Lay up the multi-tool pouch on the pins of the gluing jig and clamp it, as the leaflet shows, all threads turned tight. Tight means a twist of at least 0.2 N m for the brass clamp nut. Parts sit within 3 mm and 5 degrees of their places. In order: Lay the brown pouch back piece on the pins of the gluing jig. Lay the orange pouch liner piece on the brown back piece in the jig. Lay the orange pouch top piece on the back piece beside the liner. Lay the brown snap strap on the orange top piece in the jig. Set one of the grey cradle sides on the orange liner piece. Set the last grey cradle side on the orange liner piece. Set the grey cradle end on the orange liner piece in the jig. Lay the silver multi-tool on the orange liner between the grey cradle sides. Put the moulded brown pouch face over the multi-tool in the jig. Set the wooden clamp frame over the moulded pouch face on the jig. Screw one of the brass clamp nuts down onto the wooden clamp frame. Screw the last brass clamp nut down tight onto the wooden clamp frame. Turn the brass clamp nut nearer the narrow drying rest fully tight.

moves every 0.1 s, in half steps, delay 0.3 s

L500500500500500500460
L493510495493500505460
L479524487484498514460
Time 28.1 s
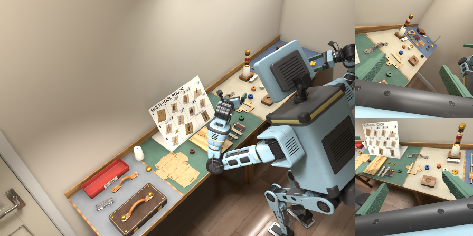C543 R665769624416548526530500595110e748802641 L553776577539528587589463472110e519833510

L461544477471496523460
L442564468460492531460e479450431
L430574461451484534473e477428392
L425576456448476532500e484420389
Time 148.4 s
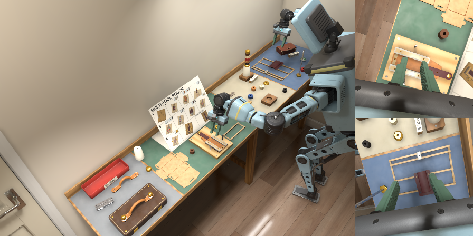C543 R652803740478595477429501571060e737778754 L522827556476593471423501564027e594781525

hold
R498502500500500500466
R492514497
R483528492
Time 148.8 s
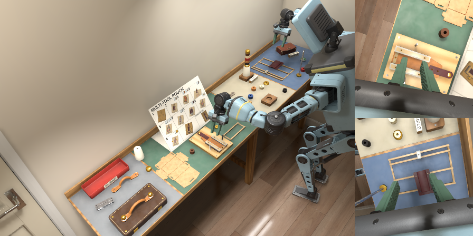C543 R652802740478595477429501571060e737778755 L522827556476593471423501564027e595781525

R470548484
R460564479
R454574478
R452576478
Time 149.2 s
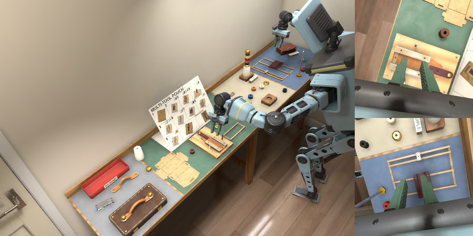C543 R648808738478595477429501571026e735780754 L522827556476593471423501564027e595781525

R454580478
R460582479502500500500
R470582484
R479576491
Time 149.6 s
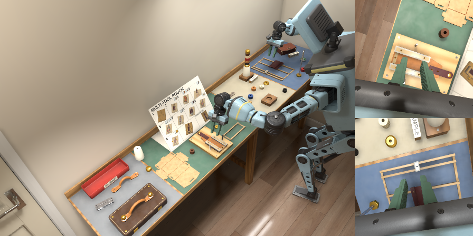C543 R638825733478595476429501571026e727787753 L522827556476593471423501564027e595781525

R489560495
R496540498
R500520500
hold
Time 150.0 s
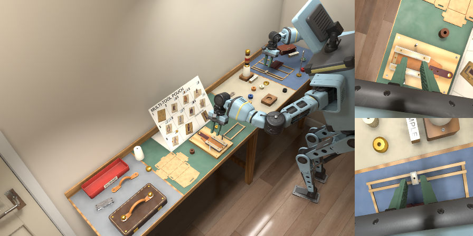C543 R633841731478595477429501571026e723794751 L522827556476593471423501564027e595781525

hold
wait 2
R502512498
R504524497500498500500e504502501
R504530497
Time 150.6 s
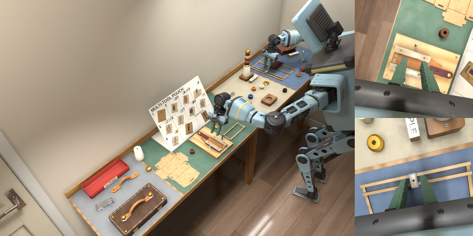C543 R633844731478595477429501571026e723795751 L522827556476593471423501564027e595781525

R500526498
R500522500
R500514500
R500508500
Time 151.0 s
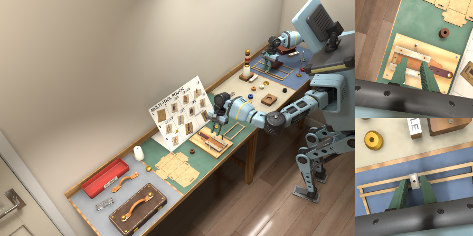C543 R634848730478595477429501570026e723796751 L522827556476593471423501564027e595781525

hold
hold
hold
R500500500500500500486
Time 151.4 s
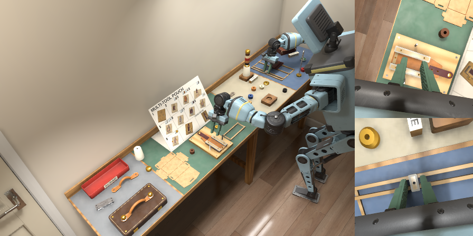C543 R634851730478595477429501570026e723797750 L522827556476593471423501564027e595781525

hold
hold
hold
R500490500
R500472500500500500495
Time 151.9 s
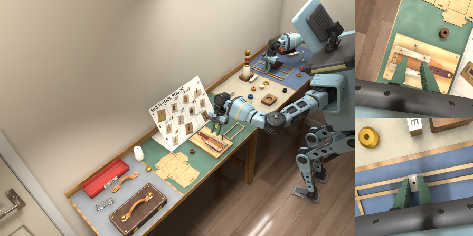C543 R634851730478595477429501570016e723797750 L522827556476593471423501564027e595781525

R502446498500496500500
R507420491500488500500
R514406482498482500500
R524406471498476500500
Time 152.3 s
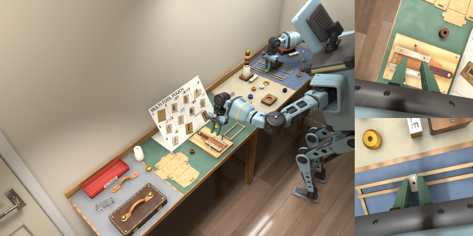C543 R634845730478595476428501569016e723795751 L522827556476593471423501564027e595781525

R536412458498474500500
R545418449500472500500
R547424446500472500500
R545428445498474498500e505466505
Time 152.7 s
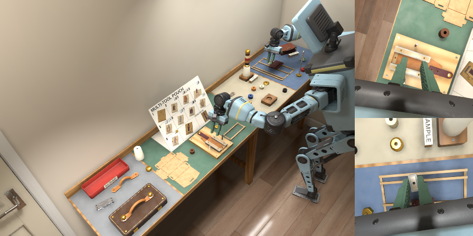C543 R639825724482595473417501556016e724788753 L522827556476593471423501564027e595781525

R538438454498480498500
R528456467
R517474480498496500500
hold
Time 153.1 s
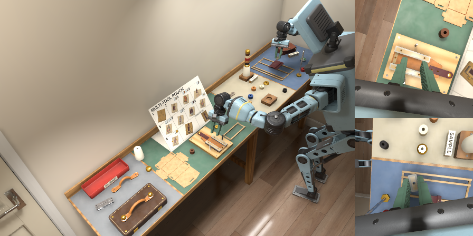C543 R648811714487595471409501541016e726783753 L522827556476593471423501564027e595781525

hold
hold
R500500500
B500501500
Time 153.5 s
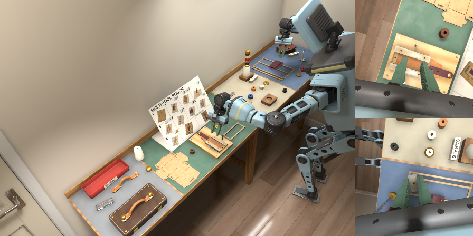C543 R651806711488595470408501538016e726780754 L522827556476593471423501564027e595781525

B500503499
B500506498
B499508498
B499509498
B500510497
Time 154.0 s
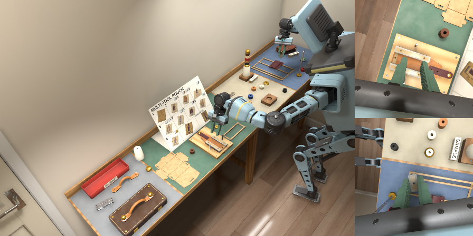C543 R651806710488594469408501539016e726780753 L522827556476593471424501565027e594781524

B500512496
B499514496
B499516496
B499518495
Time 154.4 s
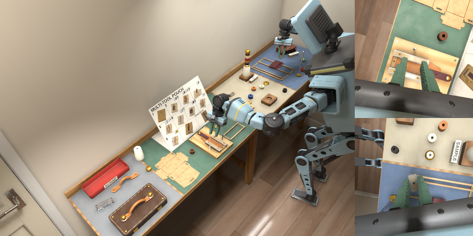C543 R650806708488595470408501539016e725780750 L519827554476593471424501565027e592781522

B499519495
B499521494
B500522494
B500524493
